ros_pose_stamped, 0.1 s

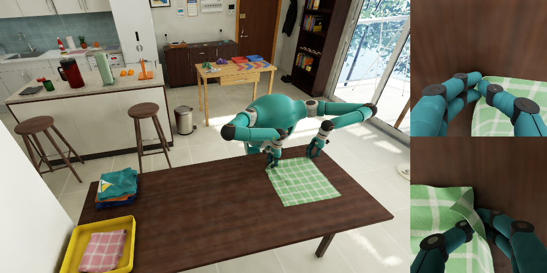R 371 -160 26, 1 -6 -100, -100 0 -1, 0, tips 0 -5 146, 12 4 146, -12 6 146. L 352 122 25, 1 -23 -97, 100 0 1, 0, tips 0 6 145, 12 -4 147, -12 -4 146. Base. Camera 1253 -731 959, -81 14 -58, 20 98 -5
right_pose: {position: {x: 0.3707, y: -0.1603, z: 0.0259}, orientation: {x: 0.707, y: -0.707, z: 0.025, w: 0.017}}
right_gripper: {position: 0.0000}
right_thumb: {thumb_x: 0.0000, thumb_y: -0.0054, thumb_z: 0.1457}
right_index: {index_x: 0.0115, index_y: 0.0037, index_z: 0.1464}
right_middle: {middle_x: -0.0115, middle_y: 0.0063, middle_z: 0.1464}
left_pose: {position: {x: 0.3521, y: 0.1219, z: 0.0248}, orientation: {x: 0.702, y: 0.702, z: -0.078, w: 0.085}}
left_gripper: {position: 0.0000}
left_thumb: {thumb_x: 0.0000, thumb_y: 0.0064, thumb_z: 0.1449}
left_index: {index_x: 0.0115, index_y: -0.0042, index_z: 0.1466}
left_middle: {middle_x: -0.0115, middle_y: -0.0038, middle_z: 0.1462}
base: {forward: 0.0000, left: 0.0000, turn_left: 0.000}

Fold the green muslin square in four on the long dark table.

right_pose: {position: {x: 0.3656, y: -0.1612, z: 0.0259}, orientation: {x: 0.707, y: -0.707, z: 0.022, w: 0.018}}
right_gripper: {position: 0.0198}
right_thumb: {thumb_x: 0.0000, thumb_y: -0.0203, thumb_z: 0.1452}
right_index: {index_x: 0.0115, index_y: 0.0193, index_z: 0.1465}
right_middle: {middle_x: -0.0115, middle_y: 0.0191, middle_z: 0.1464}
left_pose: {position: {x: 0.3499, y: 0.1221, z: 0.0269}, orientation: {x: 0.704, y: 0.703, z: -0.069, w: 0.080}}
left_gripper: {position: 0.0198}
left_thumb: {thumb_x: 0.0000, thumb_y: 0.0202, thumb_z: 0.1454}
left_index: {index_x: 0.0115, index_y: -0.0195, index_z: 0.1467}
left_middle: {middle_x: -0.0115, middle_y: -0.0192, middle_z: 0.1467}
base: {forward: 0.0000, left: -0.0001, turn_left: 0.000}
